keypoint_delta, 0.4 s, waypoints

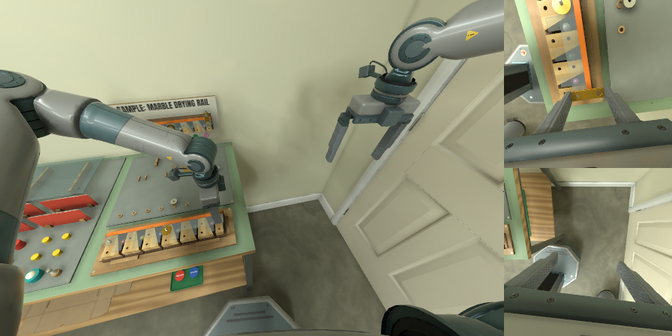R 290 320 360, 0 100 0, 100 0 7, 128. L -124 527 306, 0 100 1, -22 -1 98, 70. Base. Camera 597, 0 72 70, 100 0 0

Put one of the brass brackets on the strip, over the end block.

R500500500500500500500500500 L499510501501501488500500509 B500500500
